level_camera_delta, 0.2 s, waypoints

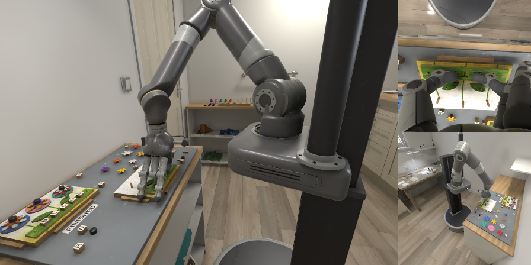R -146 359 578, 0 100 0, -22 0 -98, 31, tips 0 -28 158, 30 119 162, 0 26 160, -30 115 166. Base. Camera 401, -2 32 95, 100 5 0

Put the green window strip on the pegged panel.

R500500500500500500504t500497500i500502499m500503500r500501500 B500500500
